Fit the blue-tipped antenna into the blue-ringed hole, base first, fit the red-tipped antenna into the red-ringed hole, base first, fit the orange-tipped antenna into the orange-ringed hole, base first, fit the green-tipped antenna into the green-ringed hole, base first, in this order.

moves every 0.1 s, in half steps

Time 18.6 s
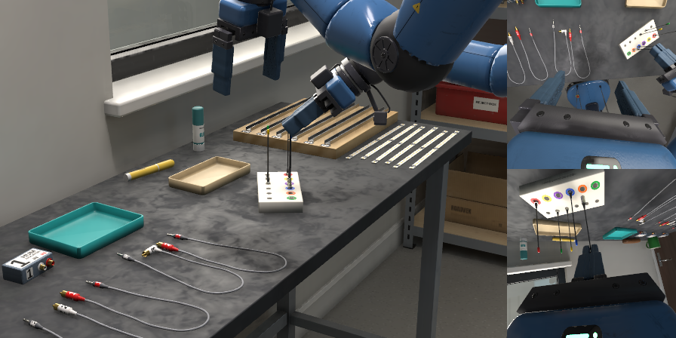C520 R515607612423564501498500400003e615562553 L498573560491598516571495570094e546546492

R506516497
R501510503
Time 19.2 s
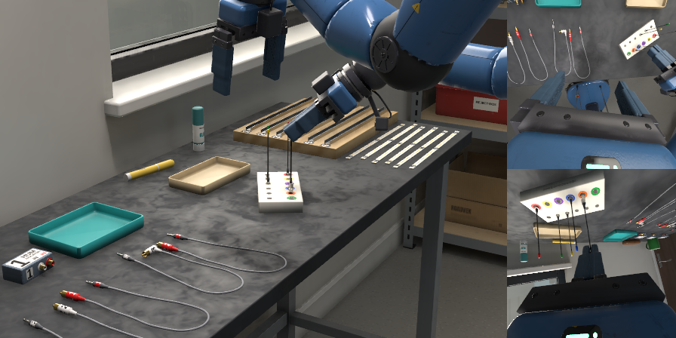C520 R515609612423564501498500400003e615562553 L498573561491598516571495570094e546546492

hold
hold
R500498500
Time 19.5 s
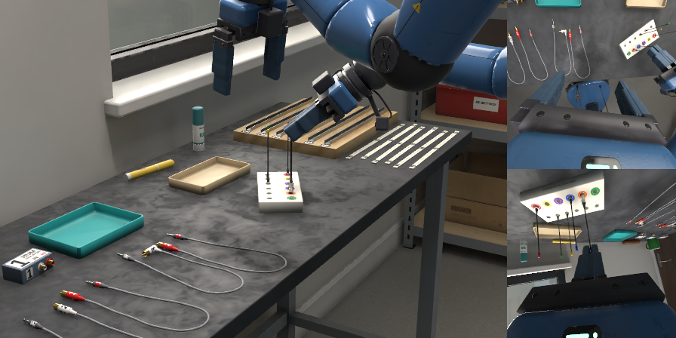C520 R516609612423564501498500400003e615562553 L498573561491598516571495570094e546546492

hold
hold
R501500498
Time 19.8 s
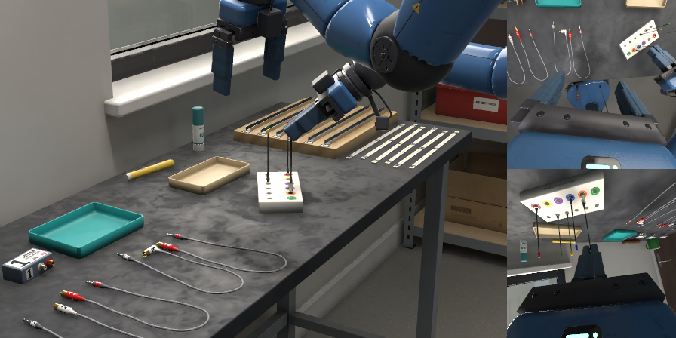C520 R515609612423564501498500400003e615562553 L498573561491598516571495570094e546546492

R501504498
R500508500
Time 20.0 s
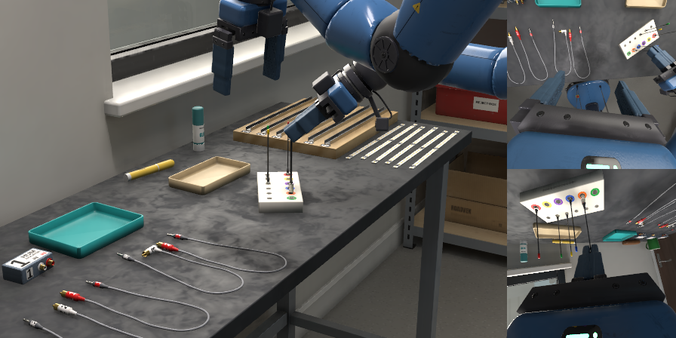C520 R516609611423564501498500400003e615562553 L498573561491598516571495570094e546546492

R500508500
R500508500
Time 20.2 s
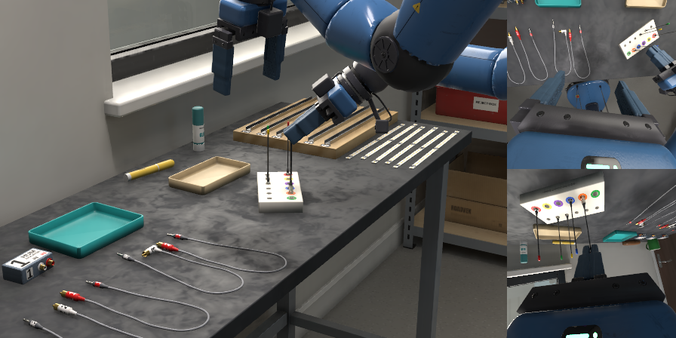C520 R516610611423564501498500400003e615562553 L498573561491598516571495570094e546546492

R500508500
R500508500
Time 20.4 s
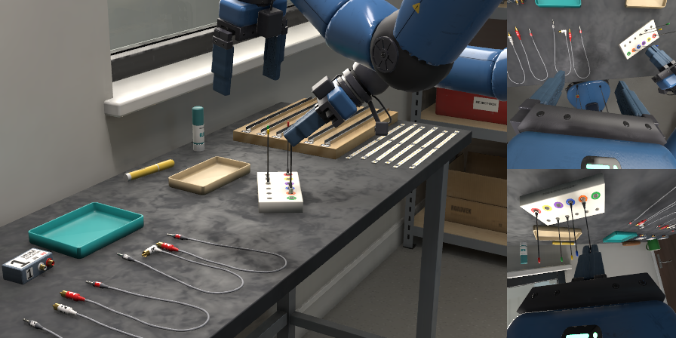C520 R515611612423564501498500400003e615562553 L498573561491598516571495570094e546546492

R500510500
R500508500
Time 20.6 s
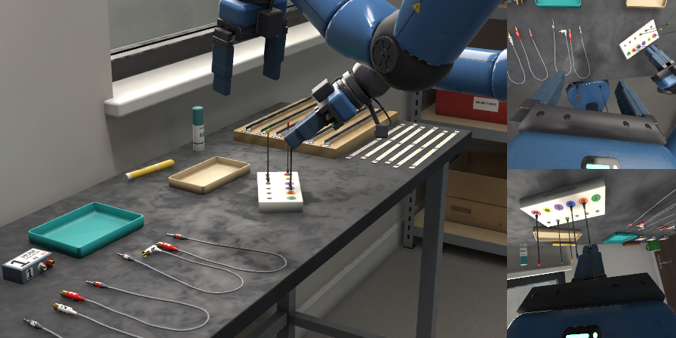C520 R515612611423564501498500400003e615562553 L498573561491598516571495570094e546546492

R500504500
hold
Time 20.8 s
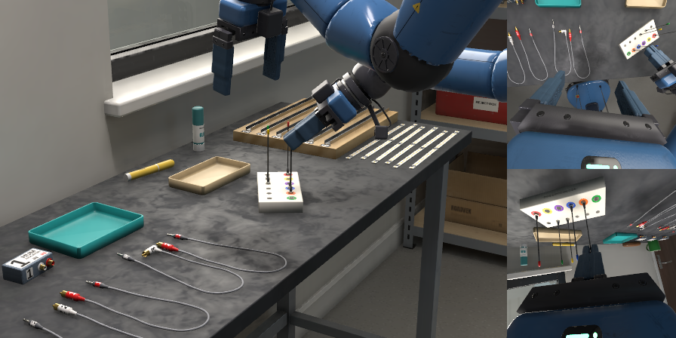C520 R515613612423564501498500400003e615562553 L498573561491598516571495570094e546546492

hold
R503500499500500500511
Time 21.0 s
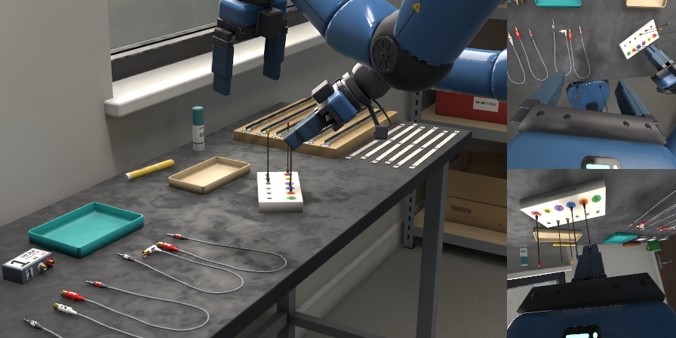C520 R515613612423564501498500400003e615562553 L498573561491598516571495570094e546546492

hold
R500500500
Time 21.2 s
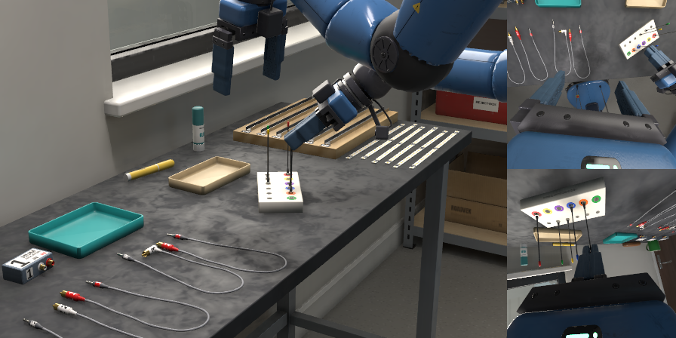C520 R516613611423563501498500400003e615562553 L498573561491598516571495570094e546546492

hold
hold
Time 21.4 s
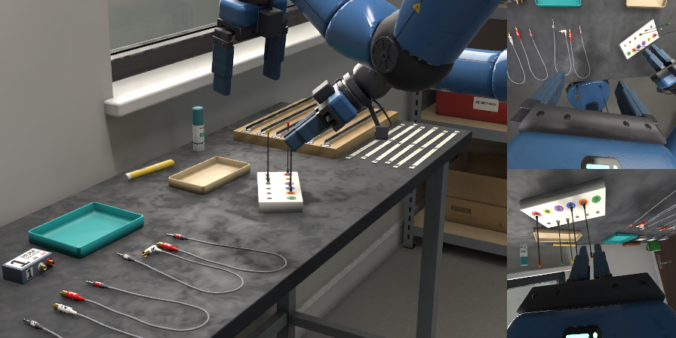C520 R516613612423564501498500400014e615562553 L498573561491598516571495570094e546546492

hold
hold
hold
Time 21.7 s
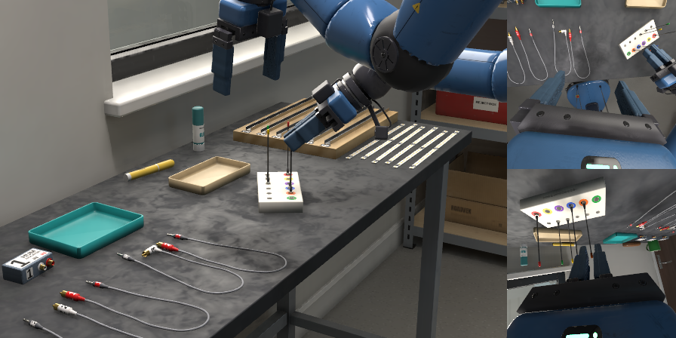C520 R516613612423564501498500400014e615562553 L498573561491598516571495570094e546546492

R500476500
R499454502
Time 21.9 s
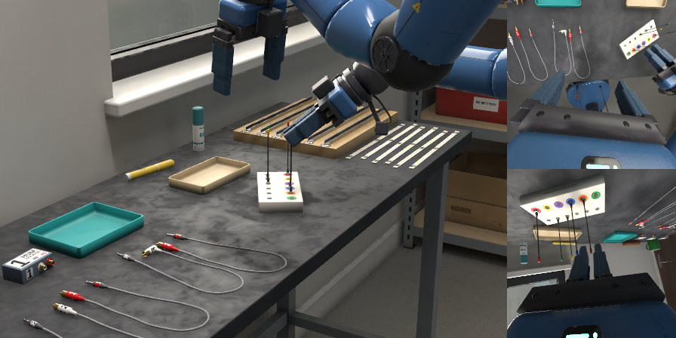C520 R515609612423563501498500400014e615562553 L498573561491598516571495570094e546546492

R495452509
R488462521
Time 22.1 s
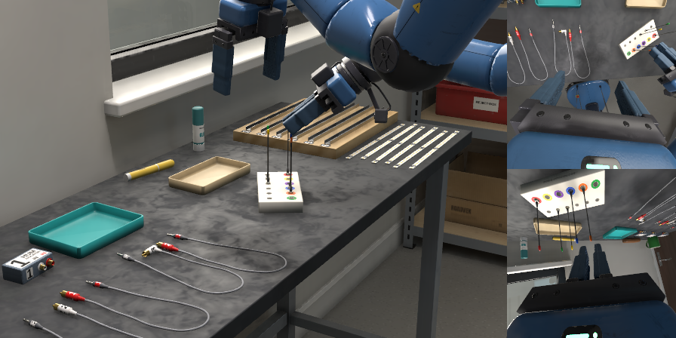C520 R515604613423564501498500400014e615562553 L498573560491598516571495570094e546546492

R477478540
R469492554
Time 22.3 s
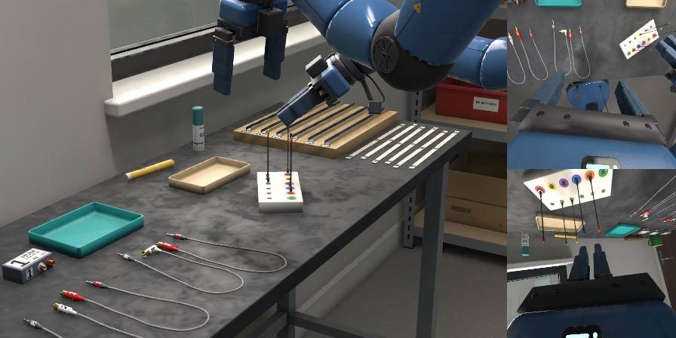C520 R512603618423563501498500400014e612562557 L498573560491598516571495570094e546546492

R468498560
R471500555502500501500
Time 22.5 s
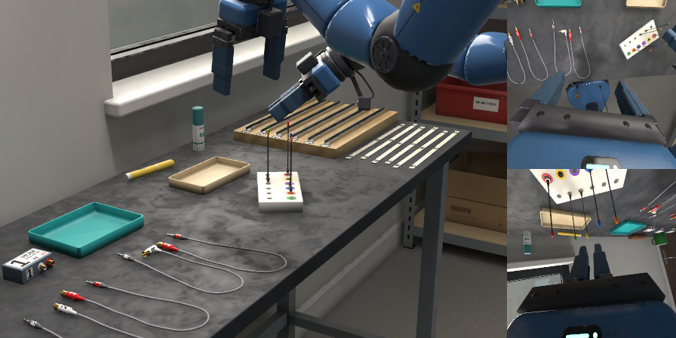C520 R508603625423563501499500400014e607561563 L498573561491598516571495570094e546546492

R478502543
R484504528
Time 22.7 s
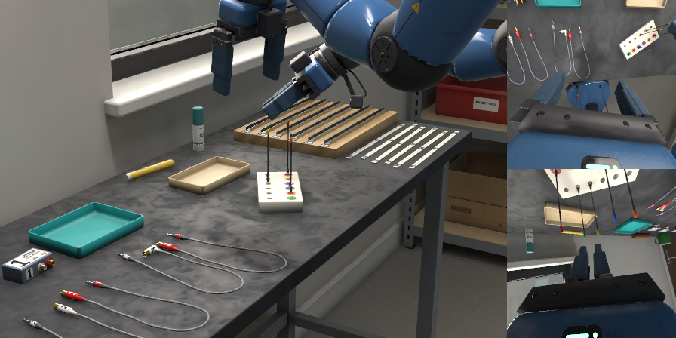C520 R506603629422563501499500400014e604560567 L498573561491598516571495570094e546546492

R492506514
R498508503
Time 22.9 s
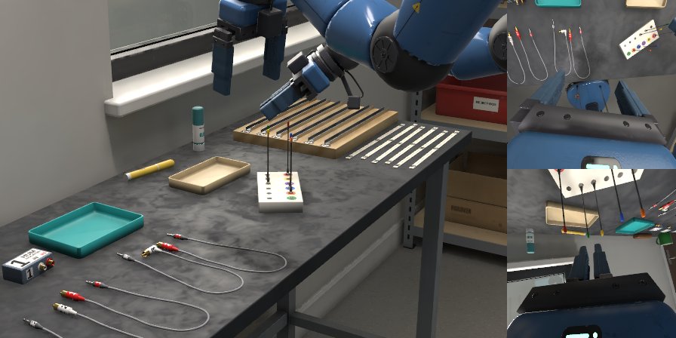C520 R505604630422563501499500400014e602559569 L498573561491598516571495570094e546546492

hold
hold
hold
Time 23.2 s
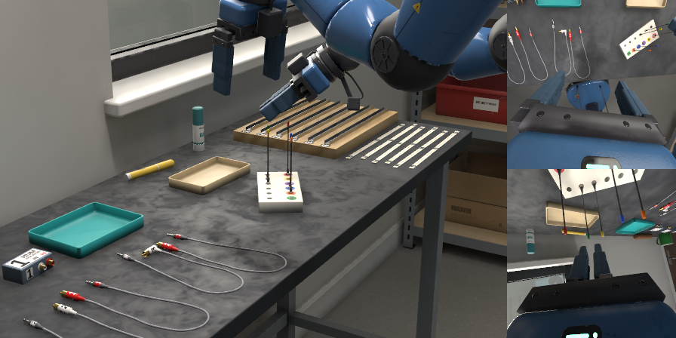C520 R505604630422563501499500400014e602559569 L498573561491598516571495570094e546546492

R502522501
R502542501
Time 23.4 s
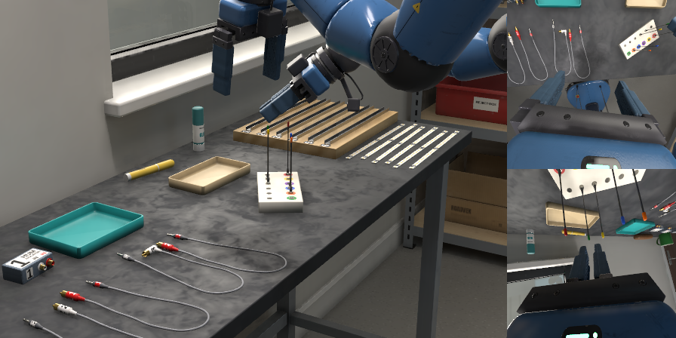C520 R505606630422563501499500400014e602559569 L498573561491598516571495570094e546546492

R500538500
R500524500
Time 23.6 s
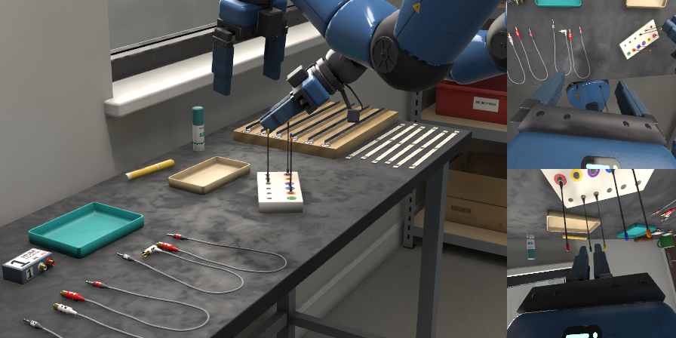C520 R505611630422563501499500400014e601559570 L498573561491598516571495570094e546546492

R501512498
hold
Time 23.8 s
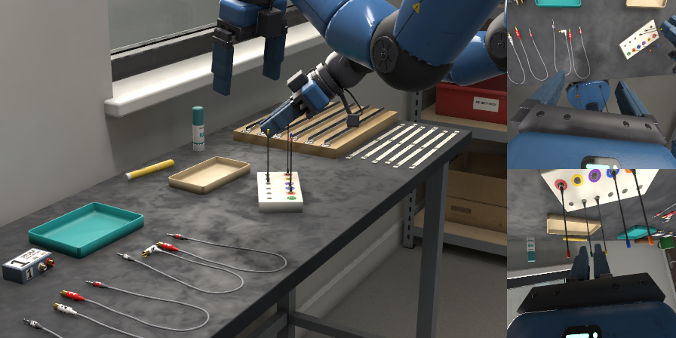C520 R505612630422563501498500400014e601558570 L498573561491598516571495570094e546546492

R501500498
R501500498500500500486
R500500500
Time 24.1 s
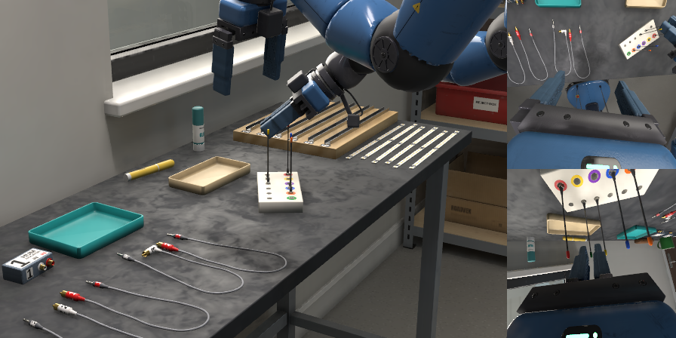C520 R505613630422563501498500400014e601559570 L498573561491598516571495570094e546546492

hold
hold
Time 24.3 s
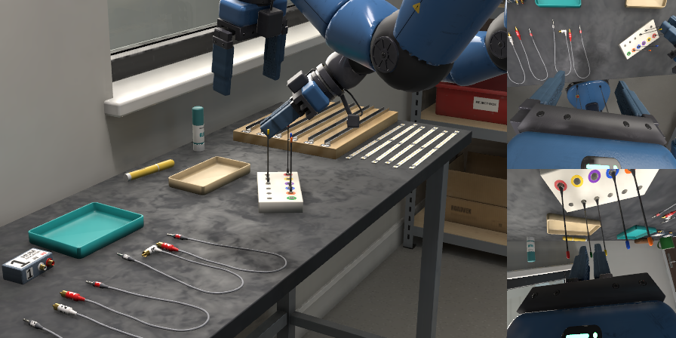C520 R505613630422563501498500400012e601558570 L498573561491598516571495570094e546546492

hold
hold
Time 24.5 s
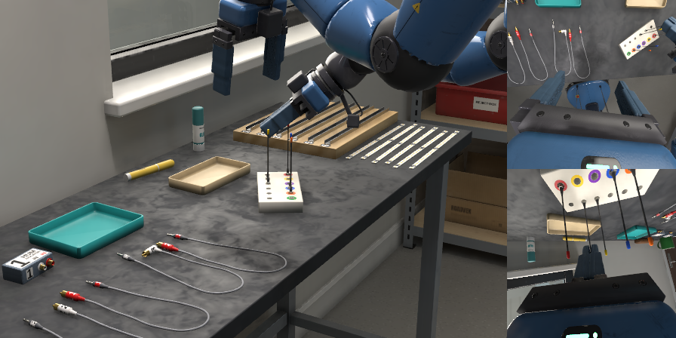C520 R505613630422563501498500400003e601558570 L498573561491598516571495570094e546546492

hold
hold
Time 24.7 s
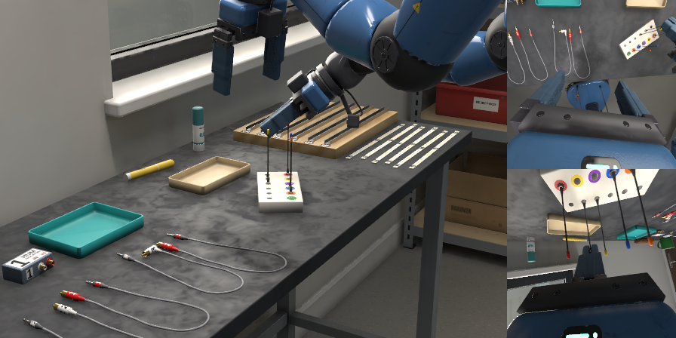C520 R505613630422563501498500400003e601558570 L498573561491598516571495570094e546546492

R500482500
R503464499
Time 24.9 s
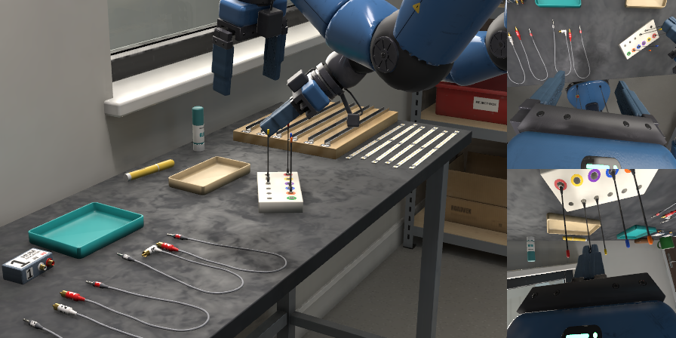C520 R505611630422563501498500400003e602559570 L498573561491598516571495570094e546546492

R511460488
R519464474
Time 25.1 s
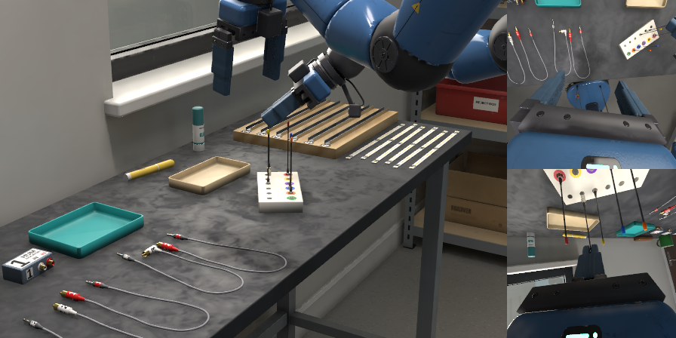C520 R506607629423563502498500400003e603559568 L498573561491598516571495570094e546546492

R522476448
R523492423
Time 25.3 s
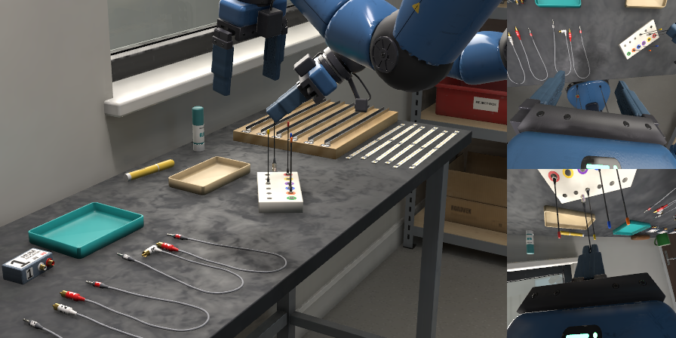C520 R509604624423563502498500400003e607561563 L498573561491598516571495570094e546546492

R523498412
R521502418
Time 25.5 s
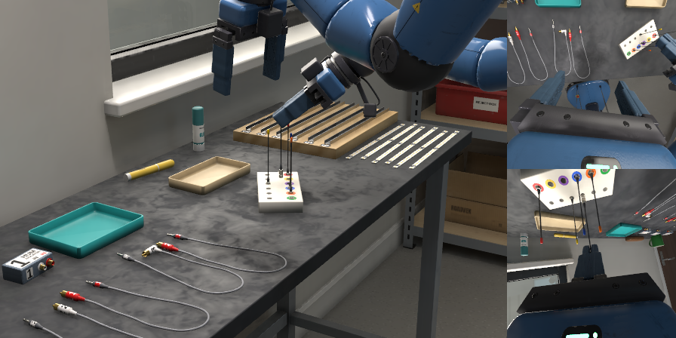C520 R511604614423563502498501400003e612562556 L498573561491598516571495570094e546546492

R522512441
R522522466
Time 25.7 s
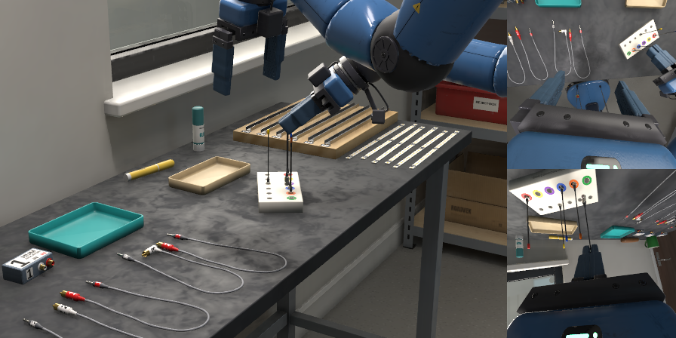C520 R514605607423563502498501400003e617562551 L498573560491598516571495570094e546546492

R513522485
R505518496
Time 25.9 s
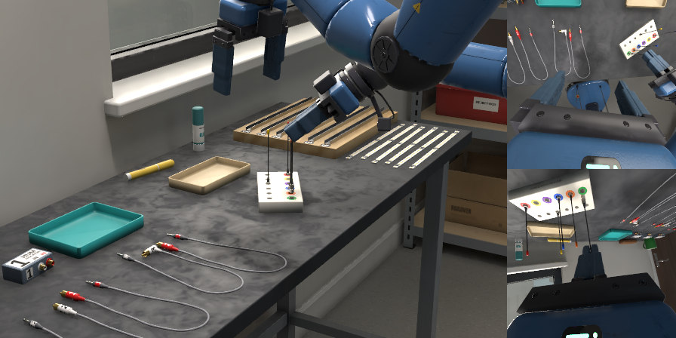C520 R516607605422563502498500400003e619562549 L498573560491598516571495570094e546546492

hold
hold
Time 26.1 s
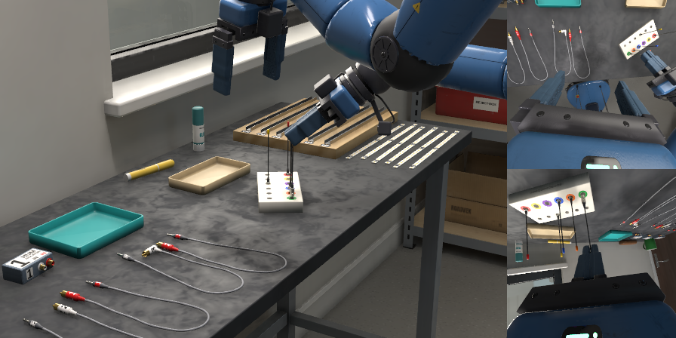C520 R516609605422563501498500400003e619562549 L498573561491598516571495570094e546546492

hold
R500500500
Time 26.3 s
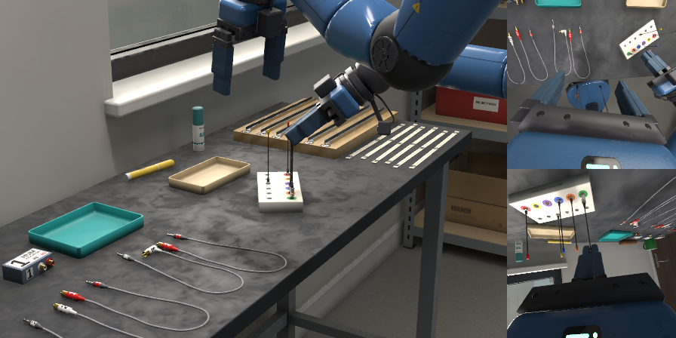C520 R516609605422563501498500400003e619562549 L498573561491598516571495570094e546546492

R500504500
R500508500
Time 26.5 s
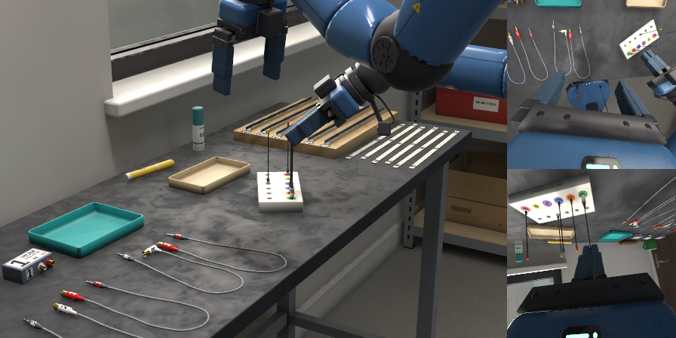C520 R516609605422563501498500400003e618562550 L498573560491598516571495570094e546546492

R500508500
R500508500
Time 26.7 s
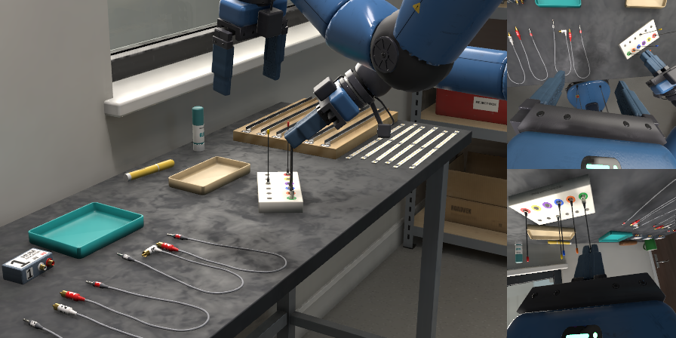C520 R516610605422563501499500400003e618562550 L498573561491598516571495570094e546546492

R500510500
R500510500
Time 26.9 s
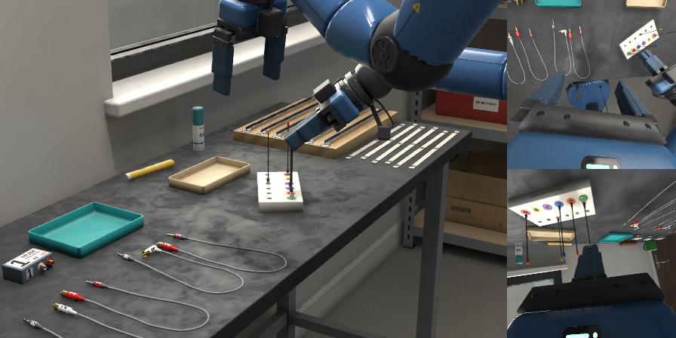C520 R515611605422563501498500400003e618562550 L498573561491598516571495570094e546546492

R501508498
R501508498
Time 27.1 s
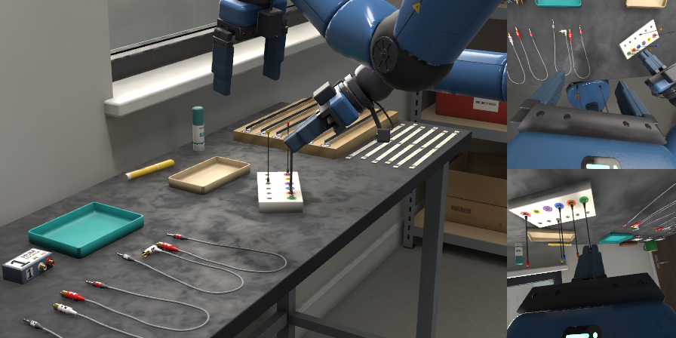C520 R515612605422563502498501400003e618562550 L498573561491598516571495570094e546546492

hold
hold
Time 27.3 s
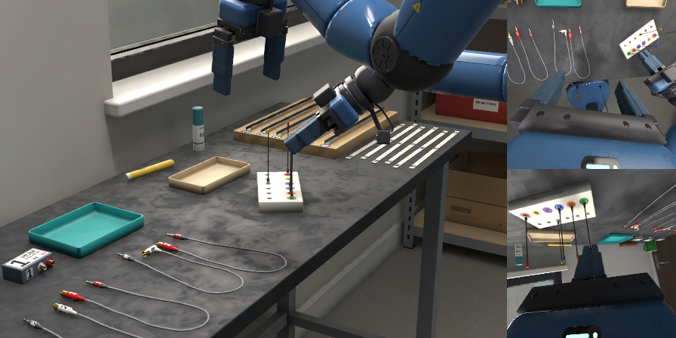C520 R515613605422563501499501400003e618562550 L498573561491598516571495570094e546546492

hold
R500502500500500500511
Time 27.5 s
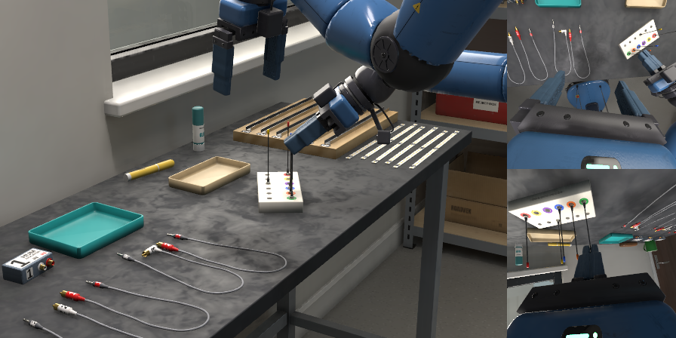C520 R516613605422563501498500400003e618562550 L498573561491598516571495570094e546546492

hold
hold
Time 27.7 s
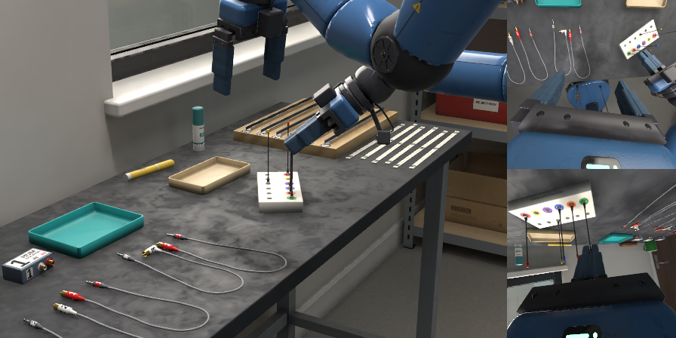C520 R516613605422563501499500400011e618562550 L498573560491598516571495570094e546546492

hold
R500486500
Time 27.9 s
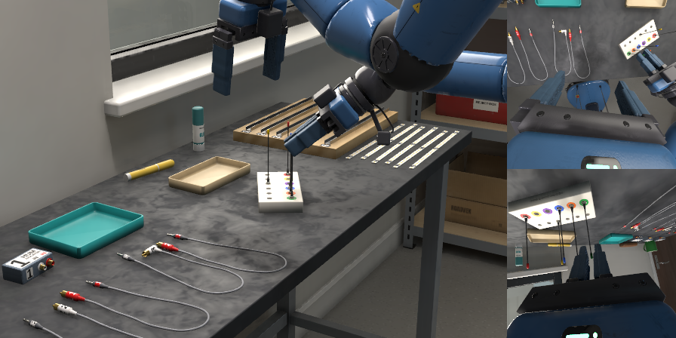C520 R516613605422563501499500400014e618562550 L498573561491598516571495570094e546546492

R502464501
R508450502
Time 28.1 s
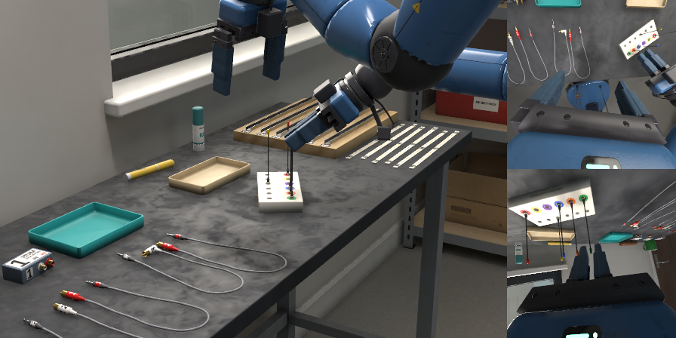C520 R516609605422563501498500400014e619562549 L498573561491598516571495570094e546546492

R518448508
R538456517500500500540
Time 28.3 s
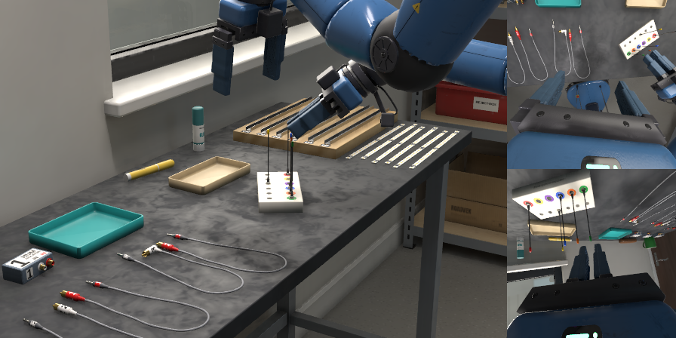C520 R518604606422563502498501400014e619562549 L498573561491598516571495570094e546546492

R564468529500500500540
R577478535500500500540
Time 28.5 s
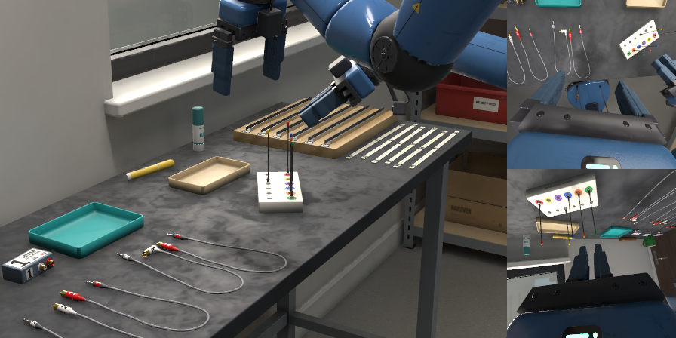C520 R524600609422563502498501400022e621562547 L498573560491598516571495570094e546546492

R577488535500500500540
R568496530500500500540
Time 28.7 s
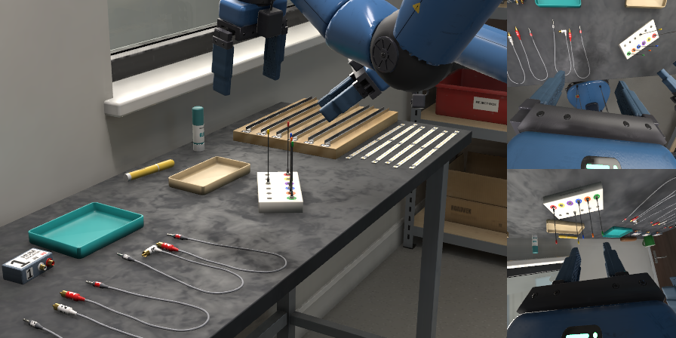C520 R533598613422563502498501400051e622562545 L498573561491598516571495570094e546546492

R553498523500500500540
R538500517500500500535
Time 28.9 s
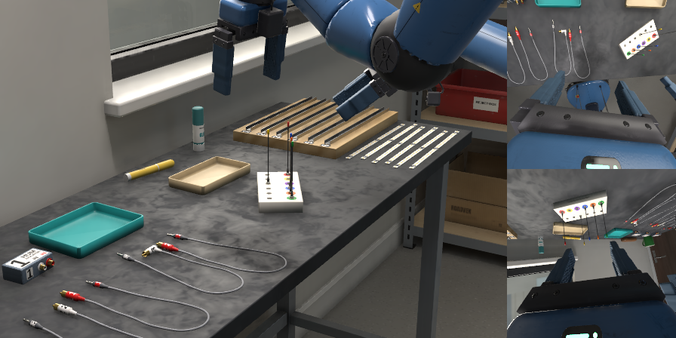C520 R539598616422563502498500400073e621562544 L498573561491598516571495570094e546546492

R525502512
R513502505
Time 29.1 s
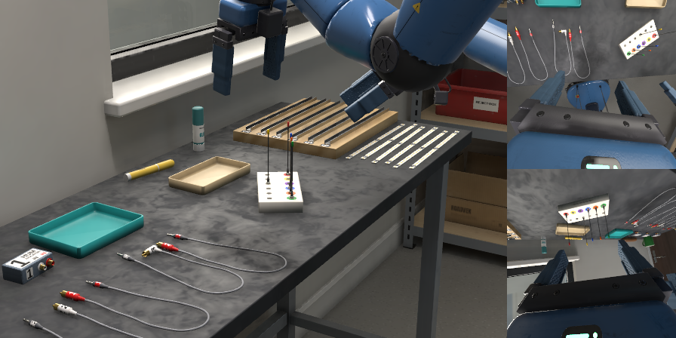C520 R542598617422563502498500400094e621562544 L498573561491598516571495570094e546546492

hold
R502498501
